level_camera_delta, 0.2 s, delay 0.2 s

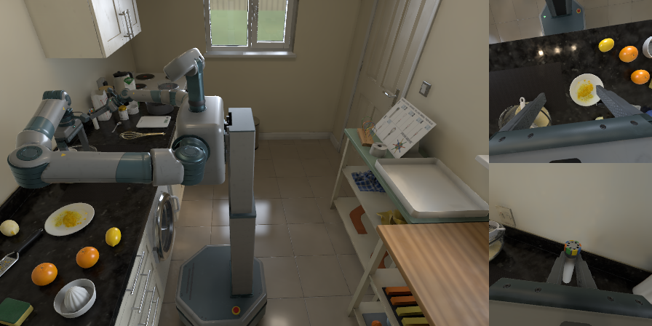R -945 788 1594, -86 43 -29, -32 1 95, 24. L -672 669 950, 0 100 0, 6 0 -100, 128. Base. Camera 950, 1 58 81, 100 -2 0

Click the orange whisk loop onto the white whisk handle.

R514457480500494500490 L500500500500500500500
